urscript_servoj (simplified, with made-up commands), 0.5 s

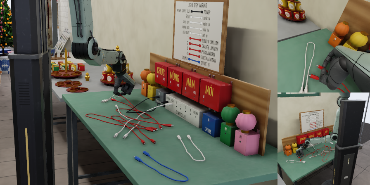R joints -68 2 80 -3 -51 33, 240 473 25, -27 8 -96, 74 66 -16, 0, tips 22 43 129, 26 65 131, 8 54 77, -13 51 69. Torso joints 834. Base. Camera 313 -1598 546, 1 97 -23, 100 -1 2
servoj([-1.1883, 0.0407, 1.3923, -0.0463, -0.8971, 0.5781])
rq_move(255)
set_thumb([0.022, 0.043, 0.129])
set_index([0.026, 0.065, 0.131])
set_middle([0.008, 0.054, 0.077])
set_ring([-0.013, 0.051, 0.069])
set_torso([0.834])
set_base([0.000, 0.000, 0.0000])

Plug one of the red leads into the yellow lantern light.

servoj([-1.2623, 0.0805, 1.4246, -0.3278, -1.1563, 1.3256])
set_thumb([0.024, 0.056, 0.122])
set_index([0.027, 0.053, 0.124])
set_middle([0.008, 0.053, 0.079])
set_ring([-0.013, 0.050, 0.070])
set_base([0.000, 0.000, 0.0001])
